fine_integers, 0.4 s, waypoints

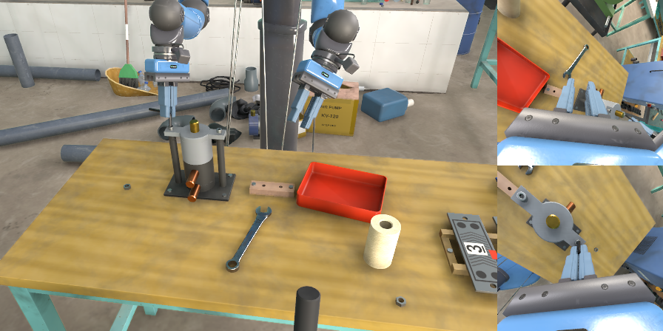R 616 -3 208, 35 10 -93, 89 -35 29, 5. L 559 312 228, 65 -15 -74, 42 -75 52, 24. Base. Camera 1307 555 662, -73 -36 -58, -43 90 -2
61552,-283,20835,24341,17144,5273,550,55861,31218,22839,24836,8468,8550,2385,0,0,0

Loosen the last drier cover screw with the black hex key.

61212,-397,20401,24339,17149,5278,0,55836,31212,22857,24835,8467,8553,2385,-13,-11,-2
